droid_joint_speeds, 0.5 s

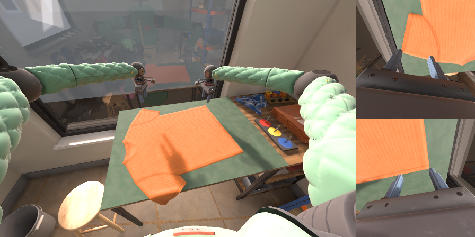R joints 87 48 -100 80 -90 77 -65, 904 -397 120, 0 0 -100, 99 13 0, 66. L joints 94 22 -107 73 -82 76 -61, 944 70 157, -1 0 -100, -94 34 1, 65. Torso joints 716. Base. Head -12 43. Camera 149 -20 679, 71 -15 -69, -20 -98 0

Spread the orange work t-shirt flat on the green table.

[-0.03, -0.05, -0.05, -0.08, 0.00, -0.07, -0.04, 0.49, -0.10, -0.03, -0.03, -0.13, -0.03, -0.09, 0.37, 0.49, -0.009, 0.000, 0.000, 0.000, 0.00, 0.00]
